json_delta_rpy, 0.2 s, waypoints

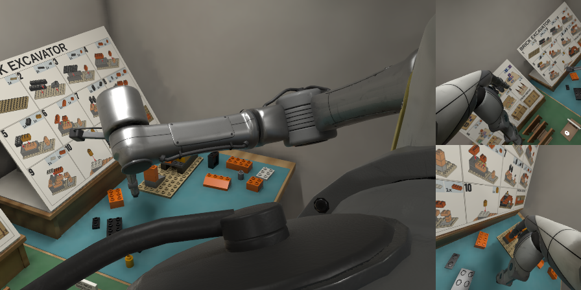R 678 -156 93, 0 0 -100, 64 -77 0, 56, tips 11 1 134, 16 100 135, 7 47 80, -11 44 71. L 607 186 370, 0 0 -100, -100 0 0, 104, tips 9 10 133, 25 -112 135, 6 -113 135, -11 -113 131. Base. Camera 87 282 581, 55 -67 -50, -77 -63 0

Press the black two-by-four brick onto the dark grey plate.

{"right": {"position": {"x": -11.2, "y": 48.6, "z": -10.0}, "rotation": {"roll": 0.0, "pitch": 0.1, "yaw": 5.5}, "grip": 0.55, "thumb": {"thumb_x": 0.3, "thumb_y": -0.1, "thumb_z": 0.0}, "index": {"index_x": -0.2, "index_y": -0.3, "index_z": -0.1}, "middle": {"middle_x": 0.0, "middle_y": 0.0, "middle_z": 0.1}, "ring": {"ring_x": 0.0, "ring_y": -0.2, "ring_z": -0.6}}, "left": {"position": {"x": 0.2, "y": 0.1, "z": -0.2}}, "base": {"forward": 0.1, "left": 0.0, "turn_left": 0.0}}
